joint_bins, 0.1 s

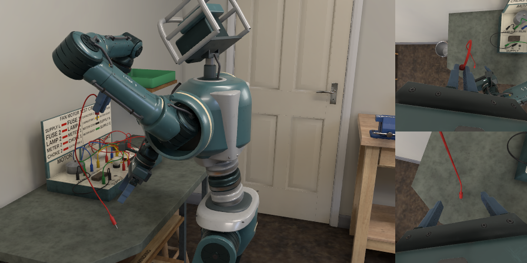R joints 79 7 -110 127 35 -86 101, 308 63 125, 50 26 -82, 46 -89 0, 90. L joints 141 39 -95 129 111 -94 74, 331 139 429, 44 14 -89, -17 -96 -23, 11. Torso joints 462. Base. Camera -327 1208 701, 30 -92 -27, -95 -31 1

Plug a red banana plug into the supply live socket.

127 126 127 127 126 127 128 209 130 128 131 122 131 124 124 0 128 128 128 128
